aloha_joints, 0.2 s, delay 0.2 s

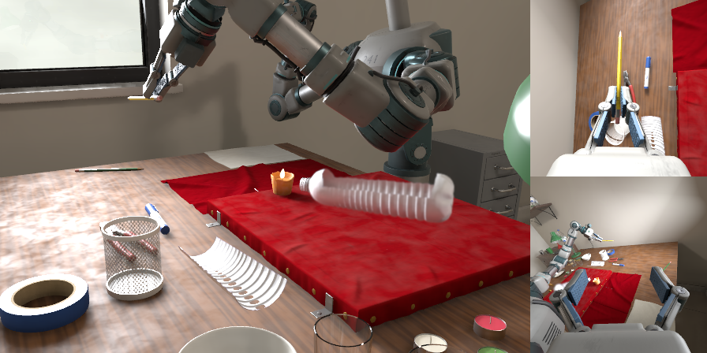R joints 54 43 36 144 -77 88 35, 346 -242 1133, 65 76 -7, 72 -64 -27, 96. L joints 90 57 -38 80 -91 91 -58, 635 387 1012, 50 -41 -76, -86 -30 -41, 6. Torso joints 183. Base. Camera 592 1272 1124, -15 -95 -29, -99 16 1
[1.579, 0.993, -0.657, 1.402, -1.588, 1.593, -1.015, 0.06, 0.940, 0.752, 0.631, 2.515, -1.340, 1.529, 0.614, 1.00, 0.183, 0.000, 0.000, 0.000]

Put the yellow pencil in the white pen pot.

[1.659, 1.007, -0.710, 1.412, -1.758, 1.585, -1.210, 0.00, 0.941, 0.752, 0.630, 2.514, -1.340, 1.529, 0.614, 1.00, 0.183, 0.000, 0.000, 0.000]
